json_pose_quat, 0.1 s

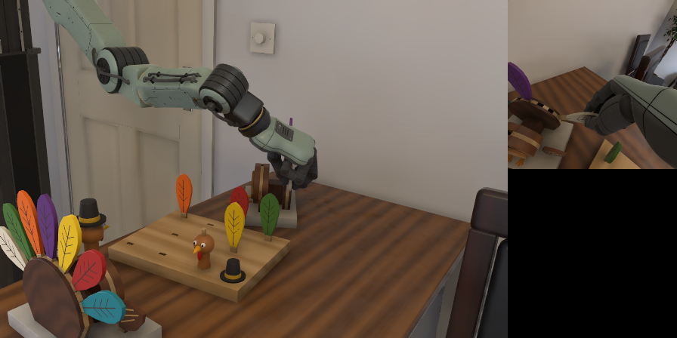R 779 -227 139, -4 43 -90, 99 10 0, 0, tips 19 45 149, 31 64 150, 8 66 149, -14 51 67. Camera 926 -1183 477, -22 92 -32, 97 24 4
{"arm": {"position": [0.779, -0.227, 0.139], "rotation": [0.165, -0.653, -0.724, -0.149], "gripper": 0.000, "thumb": [0.019, 0.045, 0.149], "index": [0.031, 0.064, 0.150], "middle": [0.008, 0.066, 0.149], "ring": [-0.014, 0.051, 0.067]}}

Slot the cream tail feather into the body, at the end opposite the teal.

{"arm": {"position": [0.777, -0.220, 0.136], "rotation": [0.167, -0.653, -0.724, -0.149], "thumb": [0.022, 0.065, 0.142], "index": [0.029, 0.053, 0.145], "middle": [0.007, 0.058, 0.146]}}
